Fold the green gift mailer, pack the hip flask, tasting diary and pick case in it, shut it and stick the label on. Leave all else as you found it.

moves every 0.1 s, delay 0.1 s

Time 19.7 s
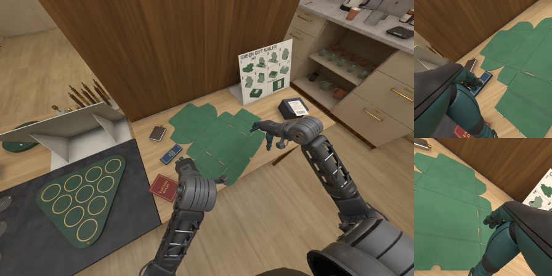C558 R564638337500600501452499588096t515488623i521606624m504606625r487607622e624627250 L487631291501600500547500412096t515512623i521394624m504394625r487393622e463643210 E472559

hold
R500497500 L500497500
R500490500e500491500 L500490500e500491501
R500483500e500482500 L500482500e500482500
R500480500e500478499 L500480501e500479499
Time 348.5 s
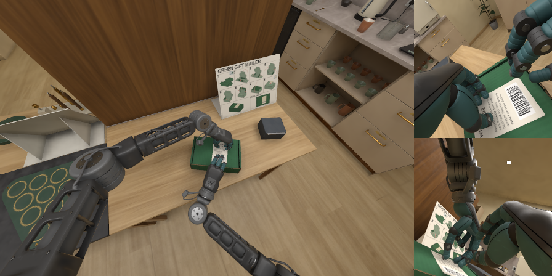C559 R514644309540542581520409537020t514529625i524564625m506564625r490540566e563649204 L520657330500600500400500504024t516471623i524429625m507434624r490458559e425595281 E500560

Lm499500500r500499498
Lt500498500i499504500
Lt500499500i499503500m500498501
Lt499501501r500501501
R506497494t501491500i500510500m500510500 L496519498i499502501m500498501r500501503
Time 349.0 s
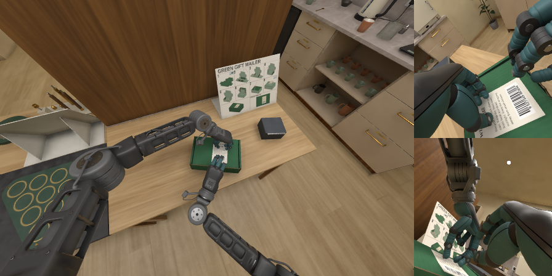C559 R514644308540542581520409537020t514529625i524564625m506564625r490540566e563649203 L520657330500600500400500504024t516471623i524429625m506434624r490457557e425594281 E500560

R521489485t501480500i500520500m500520500 L499512499
R534486481499497500500 L501506500r500501503
R537490486499492500500m500511500e550492482 L501501501t499502500
R536495493500488500500e558487488 L499495499501498501500m500498501r500500502
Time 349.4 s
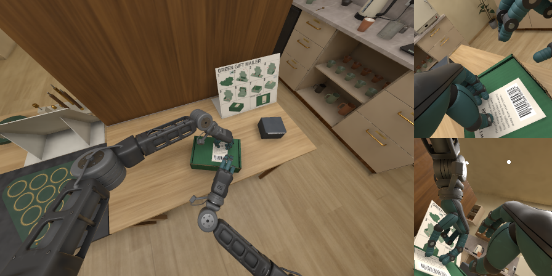C559 R526640303535544583518410540058t515510625i524583626m506583626r490540566e577647197 L520656330498600499400498504025t515472624i524431625m506433625r490459561e426594281 E500560

R535498497500485500500e562481491 L496490493501495500500t500503500i500499500m501497500r500501505
R535499498499484500500e564474493 L494490487500495500500
R529500498499486500500 L495495486500497500500m500499500
R515500500
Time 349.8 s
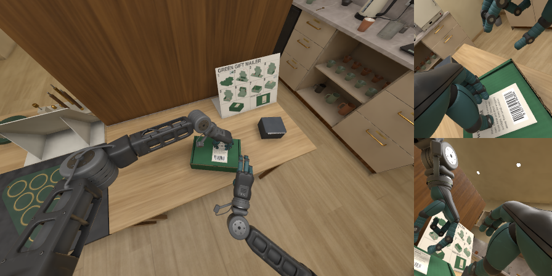C559 R538639302518544588510410543061t515509625i524584625m506584626r490540566e598640194 L518653326498600500400498498029t515475624i524431625m507431625r490460565e421592281 E500560

hold
hold
hold
L502500499
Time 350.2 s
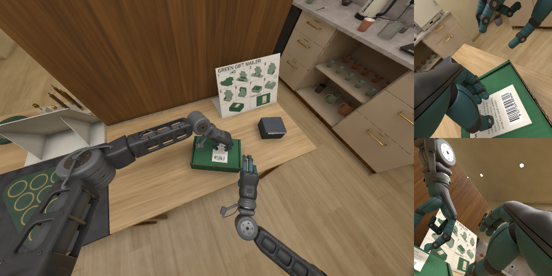C559 R540639302515544588509410543061t515509625i524584625m506584626r490540566e605636193 L518653325498600500400498498029t515475624i524431625m506431625r490460566e420592281 E500560

hold
hold
R501500500 L499500499
R506499501500497500500 L499500496500500501500
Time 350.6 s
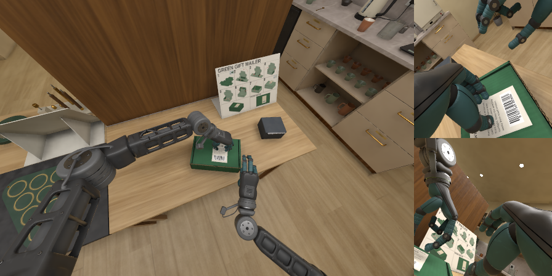C559 R540639302515544588508410543061t515509625i524584625m506584626r490540566e605636193 L518653325498600500400498498029t515475624i524431625m506431625r490460566e420592281 E500560

R514499501499493499500 L497500492500500502500
R525499501499488499500 L498499487
R532499499499485500500 L499500483
R536499499499484500500 L500505482
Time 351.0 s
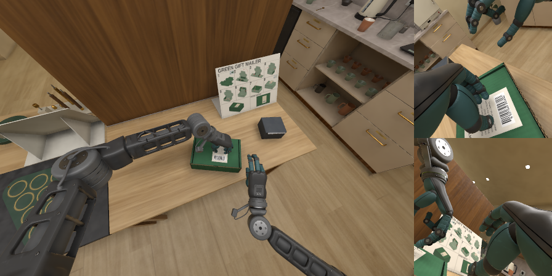C559 R549638302501545589500411545061t515509625i524584625m506584626r490540566e621623194 L517652320497600500400497498030t515475624i524430625m506431625r490460566e416591280 E500560

R536500499498484500500 L499509484
R535500500498484500500 L499511490
R532499500499485500500 L499512497
R519499500500490500500 L500511500
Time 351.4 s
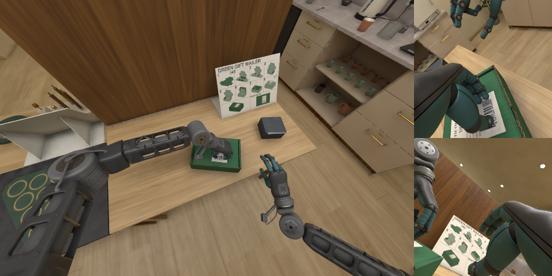C559 R563638302480547586489412545061t515509625i524584625m506584626r490540566e640594201 L517657315497600500400497498029t515475624i524431625m506431625r490460566e415593279 E500560

R506500500 L499509500
R499501500 L497510500
L497512500i500497501
Lm501498501
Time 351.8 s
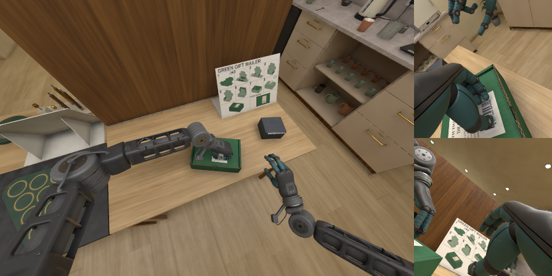C559 R565638302477547585488412545061t515509625i524584625m506584626r490540566e641591203 L518657315498600500400498498027t515475624i524433625m506432624r490460566e415594278 E500560

L497512500t500501501m501497502
Li500496502
Li500495502m500496502
L497513499500500502500m500495502
Lt499501500i500494501
R500499500 Li500493501
R501499500 Lt499502500m500494502
Li499493502
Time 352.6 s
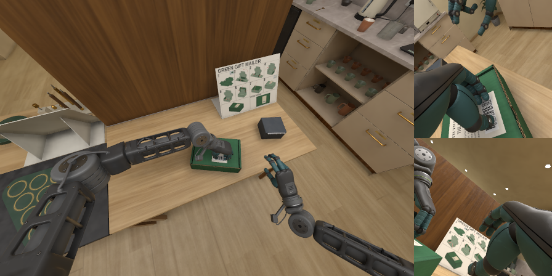C559 R565638302477547585488412545061t515509625i524584625m506584626r490540566e641591203 L518657315498600500400498498027t516475624i524433625m506432624r490460566e415594278 E500560

Lt498502500i499492502m500494503
hold
Lm500493503
L497512500i500491502
L496512500500500500500t499502501
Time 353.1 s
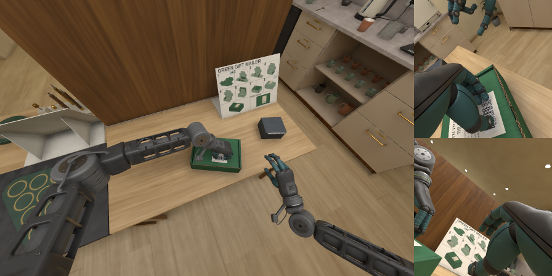C559 R565638302477547585488412545061t515509625i524584625m506584626r490540566e641591203 L518657315498600500400498498028t515476624i523432625m506432625r490460566e415594278 E500560

L496512500500500499500i501491502m500492503
L497512500500499498500
Li501493501
L498513498499500500500
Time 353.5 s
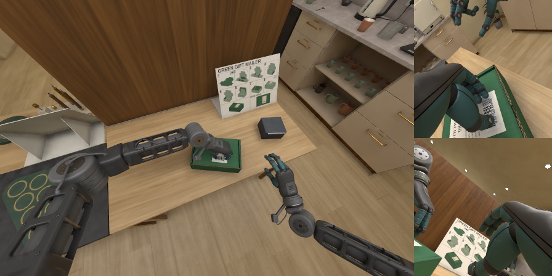C559 R565637302477547585488411545061t515509625i524584625m506584626r490540566e641591203 L517657316502600501400502498033t516475624i524424627m506429626r490460566e413595277 E500560

Lt497503500i500503499
Li500505499m500497502
Lt497504501i500506499
L498509498m501497501
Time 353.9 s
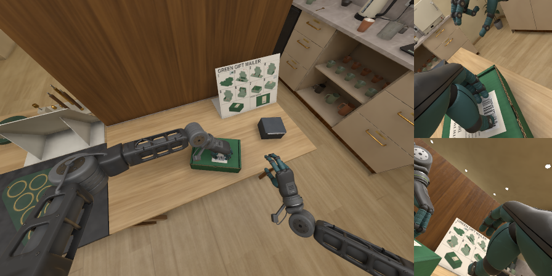C559 R565637302477547585488412545061t515509625i524584625m506584626r490540566e641591203 L517657316502600500400502498032t516476624i524428626m506429626r490460566e413595277 E500560

L498504498e500497501
L498499498500500501500t496504501m501498501
L499493500500500501500t497504500
L501489505500501502500t499501500m500501500
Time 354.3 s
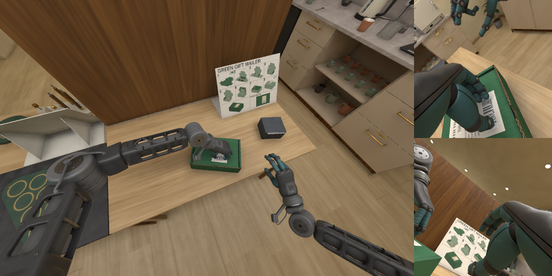C559 R565638302477547585488412545061t515509625i524584625m506584626r490540566e641591203 L517656315501600500400501498035t513478625i524430626m507427627r490460566e413594278 E500560

L502489513t502498500m499503499
L502495517500500502500t502497499m499503498
L502501518
L502505514m500501499
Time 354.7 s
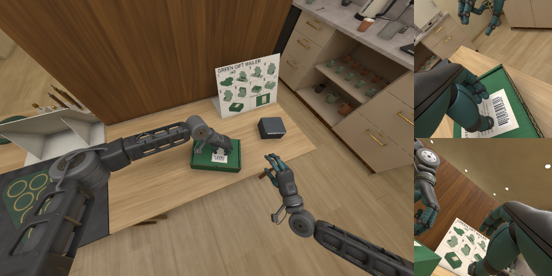C559 R565638302477547585488412545061t515509625i524584625m506584626r490540566e641591203 L518653322498600500400498498031t514476624i524430626m506430625r490460566e417592280 E500560

L500509508
L500511503
L500512501
L500511501500500501500
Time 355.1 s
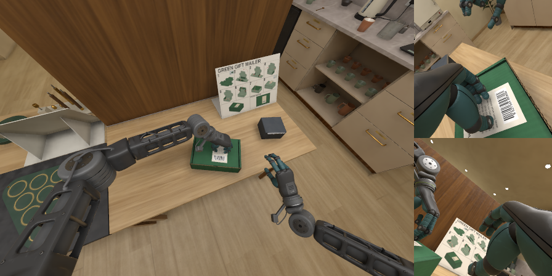C559 R565638302477547585488412545061t515509625i524584625m506584626r490540566e641591203 L518657324498600500400498498029t515475624i524431625m506431625r490460566e419594280 E500560

L499512500
L497513500m500499501
L497513500i499497501
hold
Lt500499501i499496501m500498502
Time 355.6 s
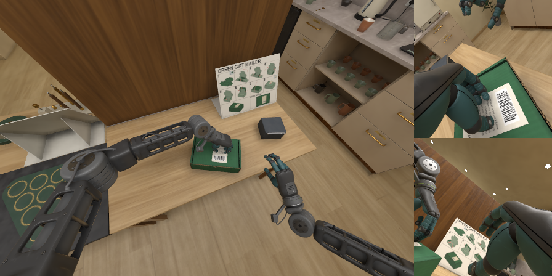C559 R565638302477547585488412545061t515509625i524584625m506584626r490540566e641591203 L519657324499600500400499499029t515477624i524433625m506432624r490460566e420594280 E500560

Lm500497502
L496510500i499495501
L497504499t500499500
L497498500i500495501m500497502
L498492501
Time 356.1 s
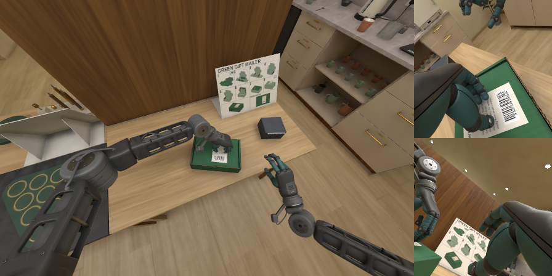C559 R565638302477547585488412545061t515509625i524584625m506584626r490540566e641591203 L518657324498600500400498498029t515475625i523431625m506431625r490460566e420594280 E500560

L500489505i501501500
L501490513i501503500m500501499e506493504
L502496517e510495504
L502501518e513499503
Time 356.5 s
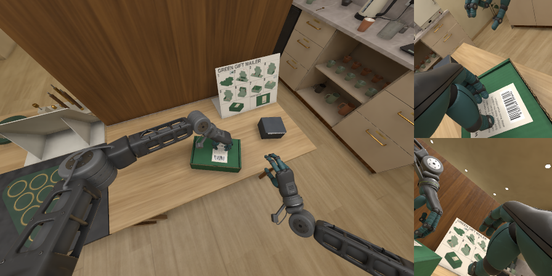C559 R565637302477547585488412545061t515509625i524584625m506584626r490540566e641591203 L518653327497600500400497498031t515475625i524429626m506429626r490460566e421592281 E500560

L501505514e512501502
L501509508
L500511504
L500511501
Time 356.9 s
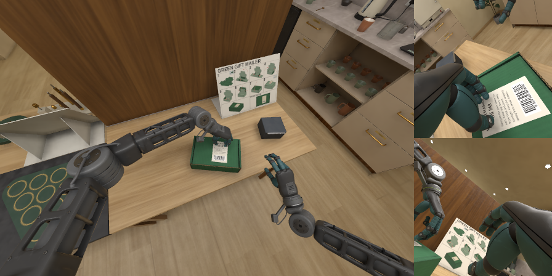C559 R565637302477547585488412545061t515509625i524584625m506584626r490540566e641591203 L518655333497600500400497498030t515475625i524430626m506430626r490460566e426593282 E500560

L500510500
L499513500
L498514500i499498500
Lt499500500i499497500
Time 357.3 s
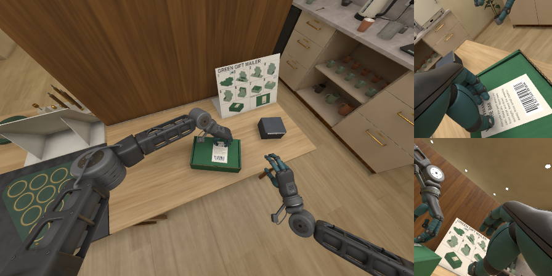C559 R565638302477547585488412545061t515509625i524584625m506584626r490540566e641591203 L519656333498600500400498498028t516476625i524433625m506432625r490460566e427594281 E500560

L497514499i499496501
Lm500497501
Lt498499500i500495501m500497502
L496510499t497513500i500481501m500483502
L496504499t497519500i499475500m500477501
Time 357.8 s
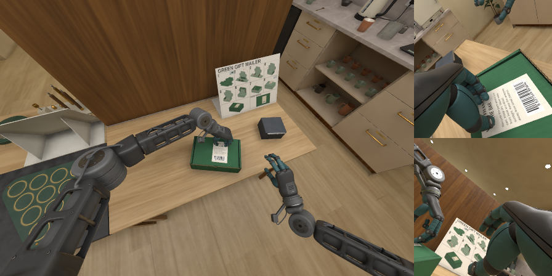C559 R565638302477547585488411545061t515509625i524584625m506584626r490540566e641591203 L519656333498600500400498499029t516476624i523433625m506432624r490460566e427594281 E500560

L498496499t497521499i499473499m500475500
L501488498t500508499i499481498m500480499
L491478499500498499500t501499500i501500500m500494500
L470473499500495496500t502496501i501508502m500506501e461489494
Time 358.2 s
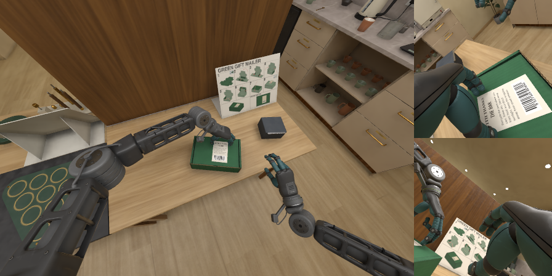C559 R565637302477547585488412545061t515509625i524584625m506584626r490540566e641591203 L519654333497600500400497498074t513495624i522406624m506407625r490460566e426593282 E500560

L453475498500493494500i501510502m500510501e447491487
L447482495500493494500e444495480
L447488492501493495500t500499500i500503500m500504500e447497476
L447491491501493495500e449498471
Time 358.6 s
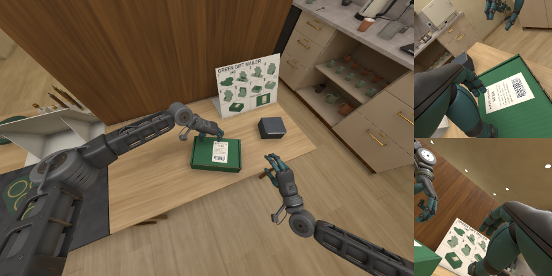C559 R565637302477547585488412545061t515509625i524584625m506584626r490540566e641591203 L502644332505600501401505489062t515491625i523415626m506414625r490460566e406589276 E500560

L446492491500493495500e453498468
L446494491500493495500e457497466
L446493490501493495500e460496463
L446493490501493496500e464494462
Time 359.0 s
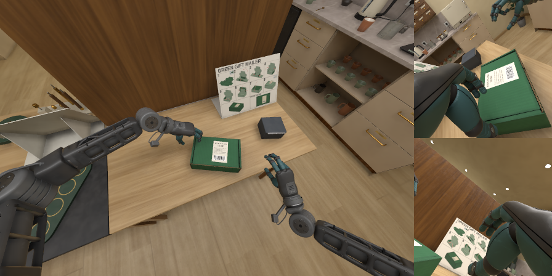C559 R565637302477547585488412545061t515509625i524584625m506584626r490540566e641591203 L476639328513599504404514477060t515491625i523416626m506416625r490460566e380587258 E500560

L458495493500494497500e474493470
L481498497
hold
R501500501
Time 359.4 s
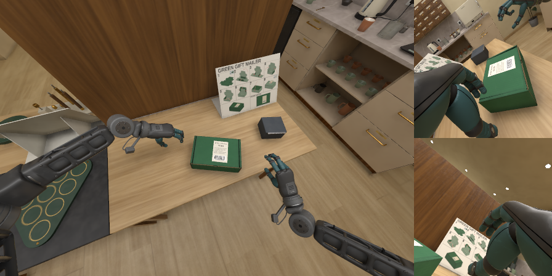C559 R565638302477547585488412545061t515509625i524584625m506584626r490540566e641591203 L462638325517598505406517471060t515491625i523416626m506416625r490460566e374586250 E500560

L500500500
hold
hold
hold
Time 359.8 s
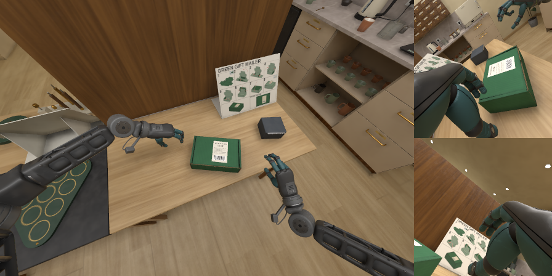C559 R565638302477547585488412545061t515509625i524584625m506584626r490540566e641591203 L462638325516599505406517471060t515491625i523416626m506416625r490460566e374586250 E500560

hold
hold
hold
hold
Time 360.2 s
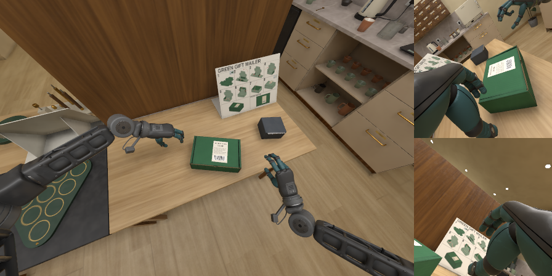C559 R565638302477547585488412545061t515509625i524584625m506584626r490540566e641591203 L462638325516599505406517471060t515491625i523416626m506416625r490460566e374586250 E500560

hold
hold
hold
hold
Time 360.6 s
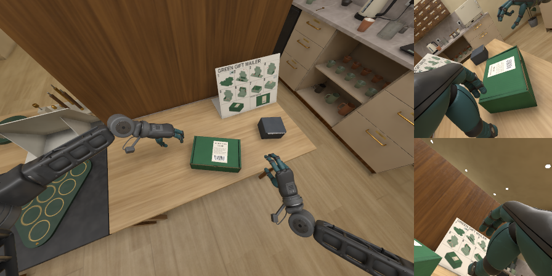C559 R565638302477547585488412545061t515509625i524584625m506584626r490540566e641591203 L462638325516599505406517471060t515491625i523416626m506416625r490460566e374586250 E500560

done
